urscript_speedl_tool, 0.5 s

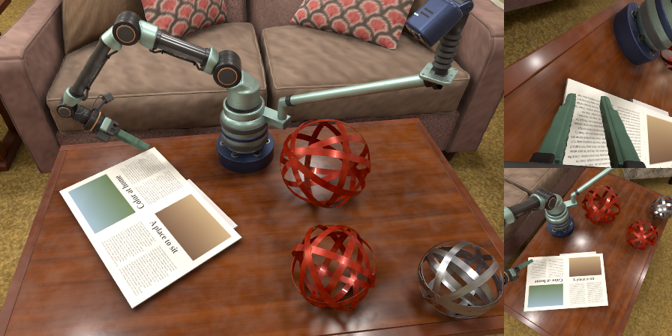R -338 786 931, 76 65 4, 53 -59 -61, 33. Camera 1314, -1 69 73, 100 1 0

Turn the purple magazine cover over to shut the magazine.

speedl(in_tool([-0.004, -0.060, -0.008, -0.06, -0.06, 0.08]), a=5)
rq_move(150)
